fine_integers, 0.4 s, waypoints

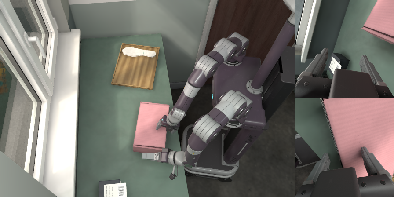R 381 205 93, 24 -1 -97, 97 -2 24, 80. L 445 412 179, 88 -8 -46, -46 -27 -84, 80. Base. Camera 385 894 1541, 7 -52 -85, -99 -15 0
38052,20503,9343,21046,20698,2518,7985,44473,41193,17934,-17908,14209,-11600,7974,0,0,0

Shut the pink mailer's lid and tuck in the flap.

37890,20367,8140,21079,20743,2385,7966,45628,42111,19081,-16298,15993,-9253,7974,-11,-16,0
